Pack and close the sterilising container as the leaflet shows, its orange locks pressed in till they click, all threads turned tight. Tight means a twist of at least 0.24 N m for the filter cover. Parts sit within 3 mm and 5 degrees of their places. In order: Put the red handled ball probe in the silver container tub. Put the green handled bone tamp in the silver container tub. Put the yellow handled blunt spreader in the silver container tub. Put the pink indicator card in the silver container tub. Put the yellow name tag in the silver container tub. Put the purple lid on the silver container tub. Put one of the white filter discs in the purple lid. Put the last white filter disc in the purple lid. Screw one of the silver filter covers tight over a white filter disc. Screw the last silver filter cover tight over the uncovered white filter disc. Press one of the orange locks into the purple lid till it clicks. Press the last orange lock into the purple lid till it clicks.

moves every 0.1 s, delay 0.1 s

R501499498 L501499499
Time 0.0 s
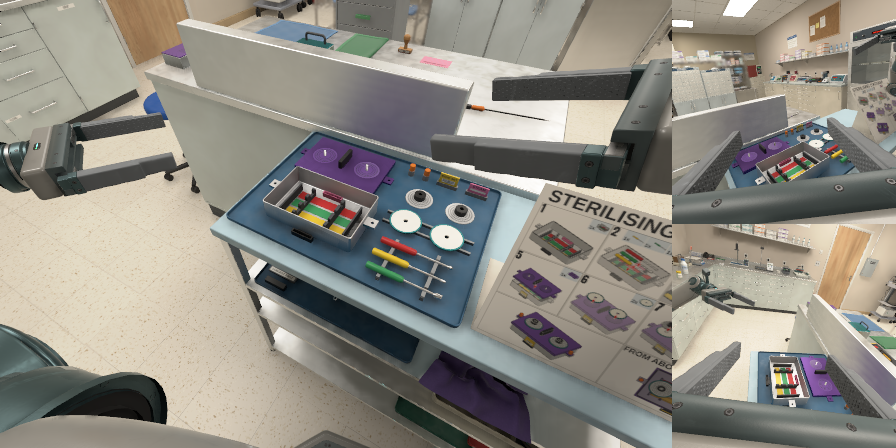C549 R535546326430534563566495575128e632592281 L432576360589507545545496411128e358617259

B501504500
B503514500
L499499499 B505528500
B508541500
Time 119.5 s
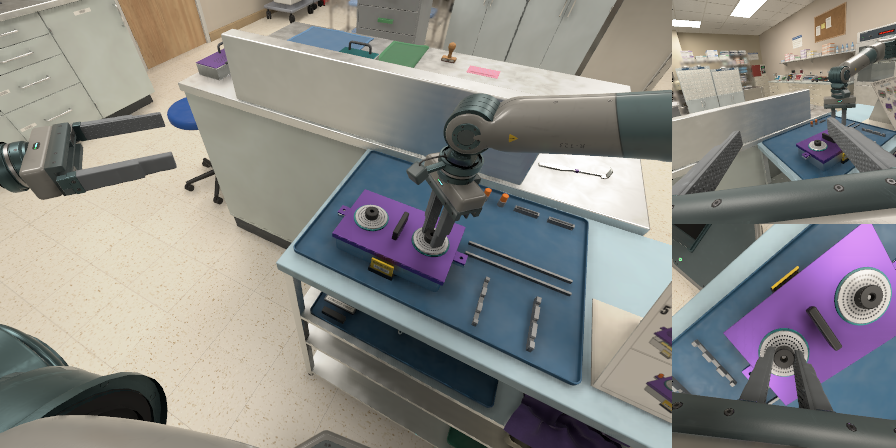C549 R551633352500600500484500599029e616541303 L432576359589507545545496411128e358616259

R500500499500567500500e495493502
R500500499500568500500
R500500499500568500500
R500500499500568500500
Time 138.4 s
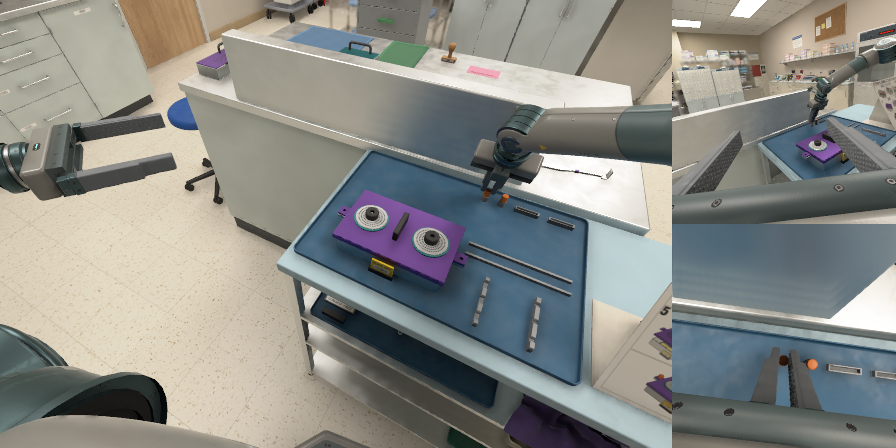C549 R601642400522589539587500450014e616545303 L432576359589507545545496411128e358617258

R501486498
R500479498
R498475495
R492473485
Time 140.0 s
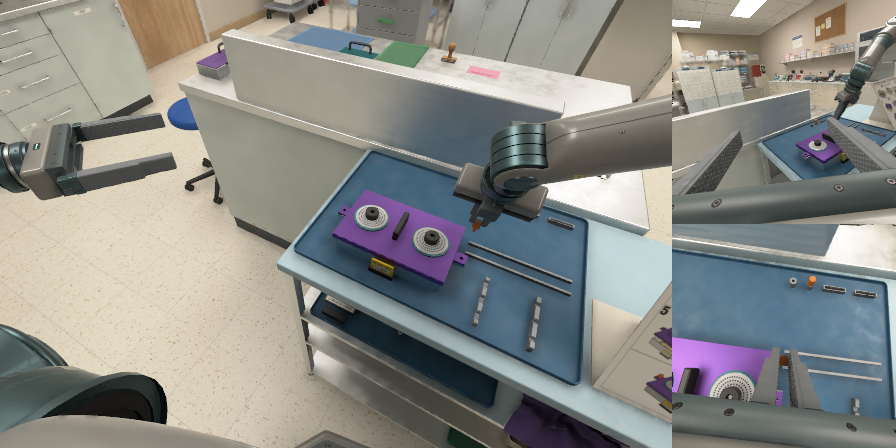C549 R575625356523589539586500450014e622521293 L432576359589507545545496411128e358617259

R484505470
R491504483
hold
hold
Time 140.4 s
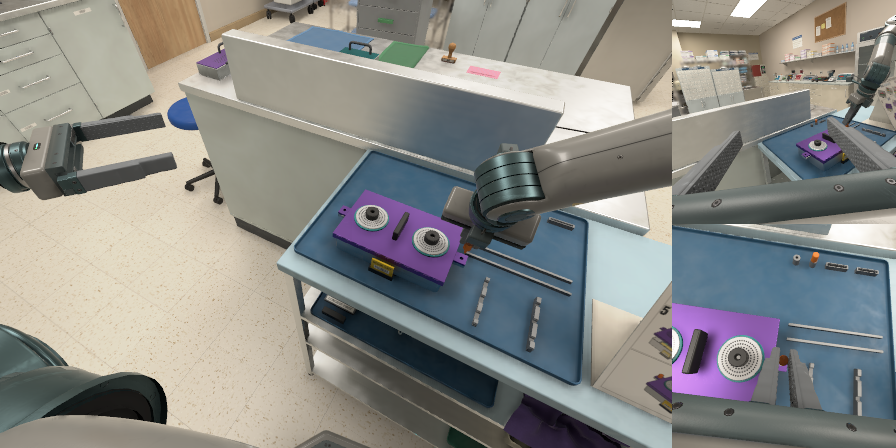C549 R568627345522589539586500450014e620522294 L432576359589507545545496411128e358617259

hold
hold
R501505499
R501510499
R501513499
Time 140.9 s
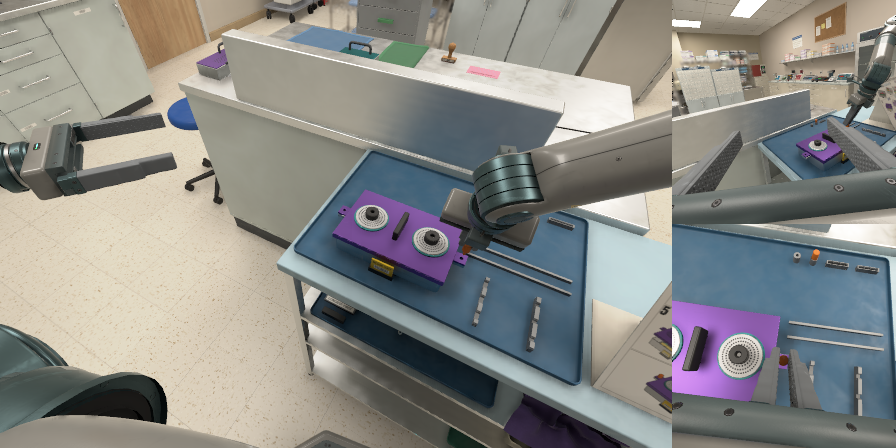C549 R567628345522590539586500450014e620522295 L432576359589507545545496411128e358617259

R501513499
R501512499
R501512499
R501511499e498508504
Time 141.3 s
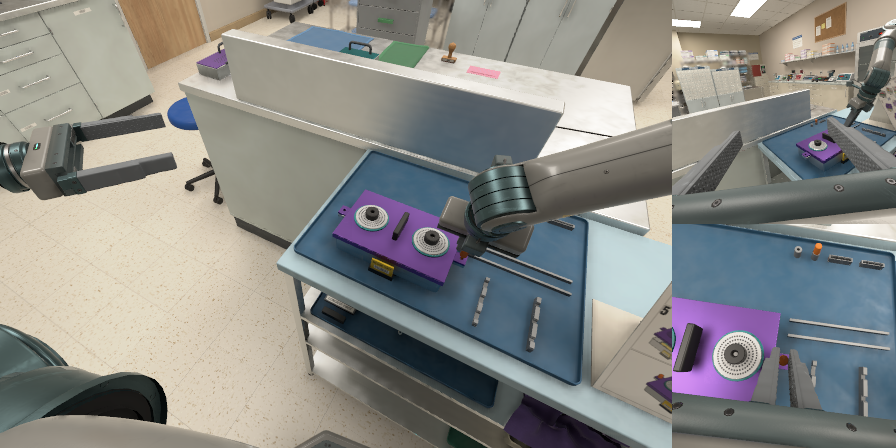C549 R568632345522590538586500450014e620526296 L432576359589507545545495411128e358617258

R501511499e497507504
R501510500
R501513500
hold
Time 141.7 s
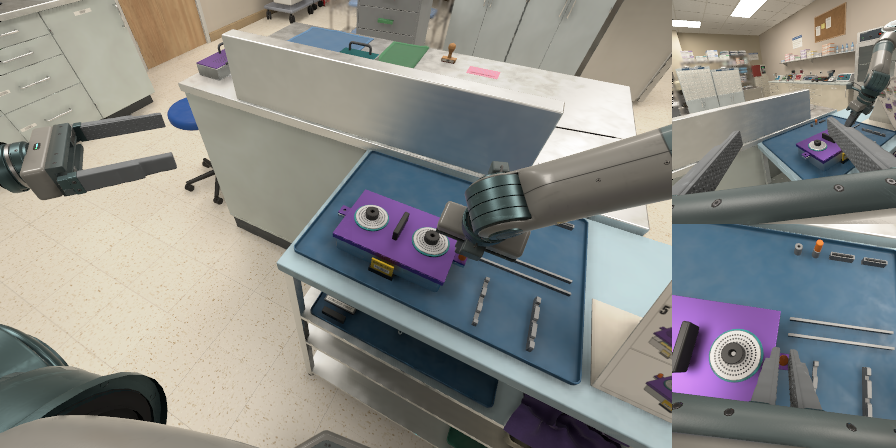C549 R568634345523589539586500450014e620528298 L432576360589507545545496411128e358617259

R502513500
hold
hold
R501509499
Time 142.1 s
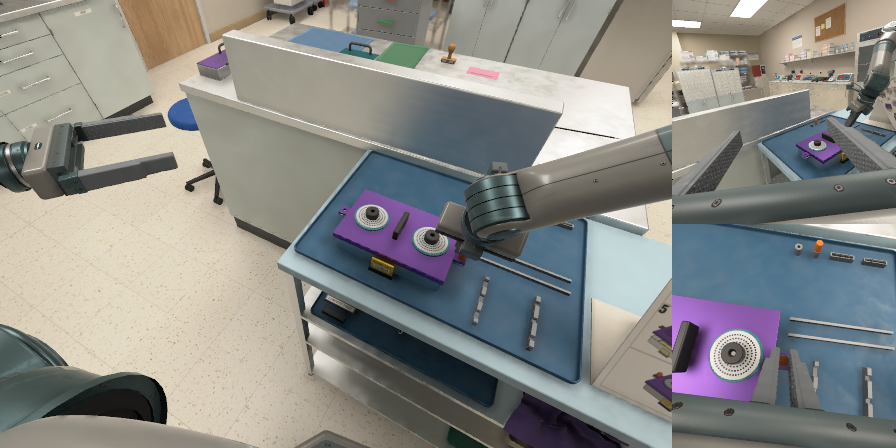C549 R568635346523589540586500450014e620528298 L432576360589507545545496411128e358617260

R501506499
R500503499
R500500498
R500498498
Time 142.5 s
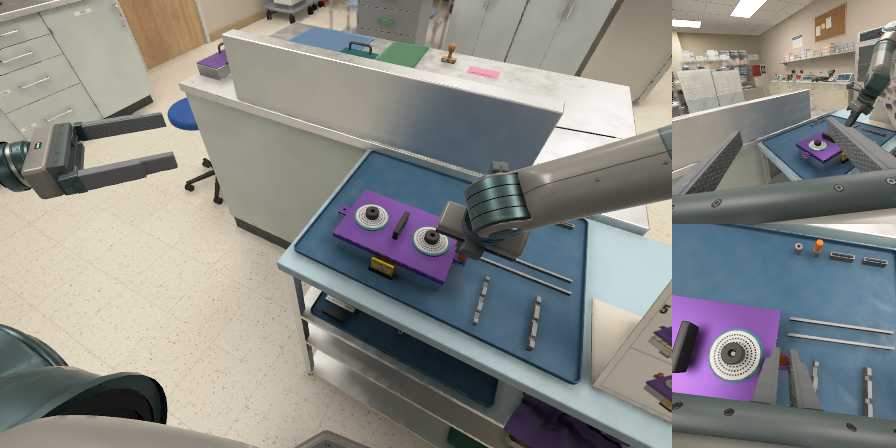C549 R568634345523589539586500450013e620527297 L432576360589507545545496411128e358616259

R500497498
hold
hold
R500497498500500500514
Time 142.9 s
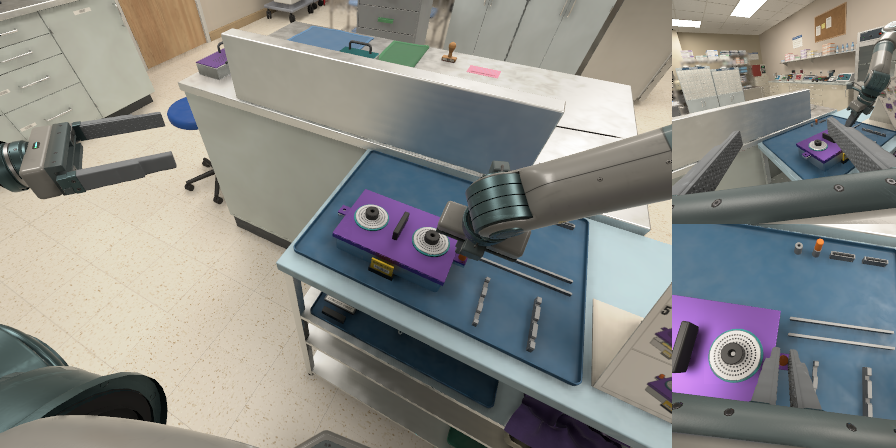C549 R568634345522589539586500450013e620527296 L432576359589507545545495411128e358616259

hold
R500497498
hold
R501498499
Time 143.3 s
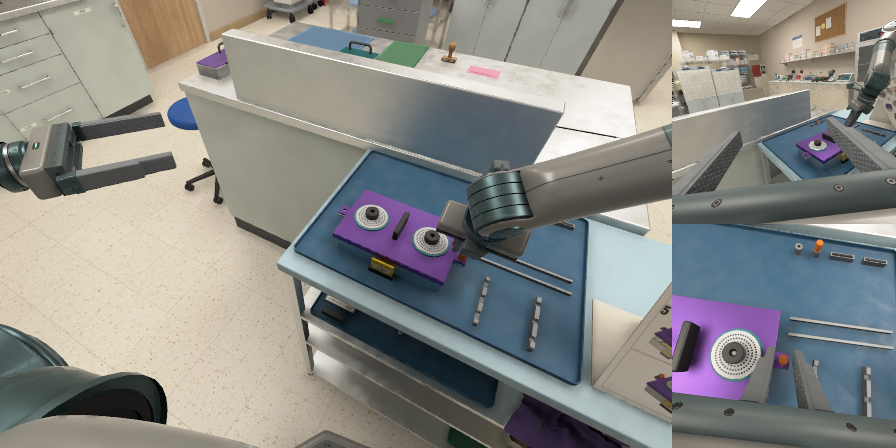C549 R568634345523589539586500450027e620527297 L432576359589507545545496411128e358616259

R501493500
R503486502e501489496
R511485512e504488493
R521488523e508491491
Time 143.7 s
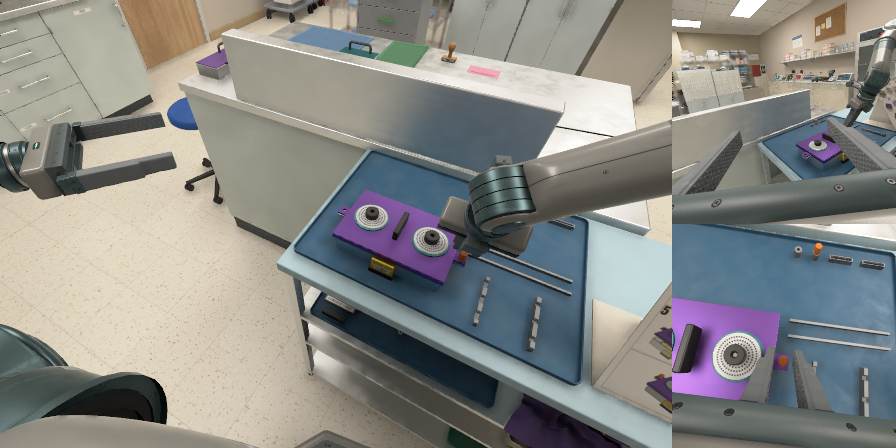C549 R568631345522589539586500450027e620526296 L432576359589507545545496411128e358616259

R532494535e512498490
R538497543500499500503e513503491
R542500548e515515493
R543502548e517524494
